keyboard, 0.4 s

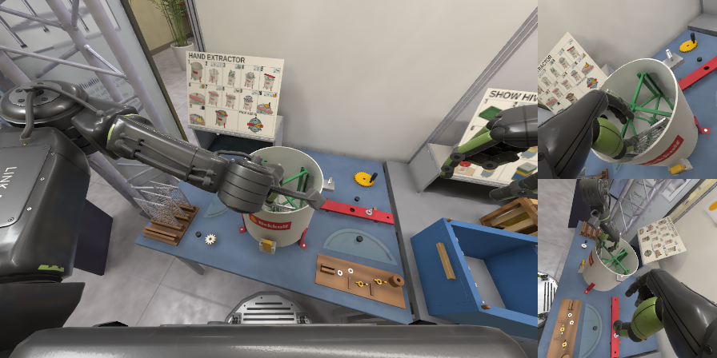R 303 206 167, 0 100 0, -76 0 64, 30, tips 15 16 124, 15 78 125, 6 44 74, -10 40 66, -21 39 59. L 10 391 268, 1 100 7, -26 7 -96, 29, tips 15 -25 124, 24 -69 126, 6 -69 125, -10 -40 65, -22 -40 58. Base. Camera 1397, 0 77 64, 100 0 0

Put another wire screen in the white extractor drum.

L> a31 r48 w3 little 1 1 1
